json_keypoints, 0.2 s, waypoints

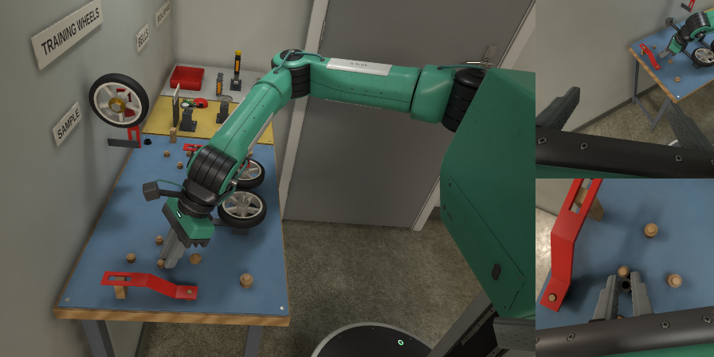R 661 -68 843, 37 24 -90, 55 -84 0, 16. L 378 317 1207, 71 -39 -59, -59 -79 -18, 110. Base. Camera 552 392 1413, -11 -79 -61, -99 4 13
{"right": {"points": [617.0, -97.2, 951.2, 651.4, -53.1, 843.5, 671.1, -83.3, 843.5]}, "left": {"points": [293.2, 364.0, 1278.3, 339.5, 265.7, 1195.8, 416.1, 368.1, 1219.1]}, "base": [0.0, 0.0, 0.000]}

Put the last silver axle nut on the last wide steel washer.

{"right": {"points": [616.4, -97.4, 955.0, 655.3, -59.7, 847.4, 666.4, -76.8, 847.4]}, "left": {"points": [293.2, 363.8, 1278.3, 339.6, 265.5, 1195.7, 416.1, 367.9, 1219.2]}}
